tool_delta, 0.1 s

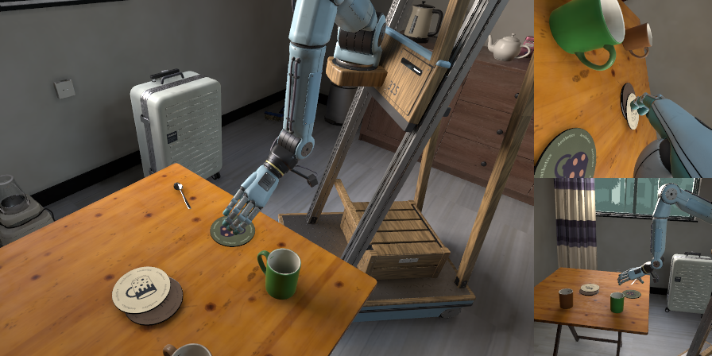R -30 613 700, -57 82 11, -24 -3 -97, 96, tips 15 -31 111, 21 124 111, 4 125 113, -13 126 109, -29 121 88. Camera 1338, 4 58 82, 100 -6 0

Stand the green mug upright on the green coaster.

R517533437494495490500t500500500i500500500m500500500r500500500l500500500
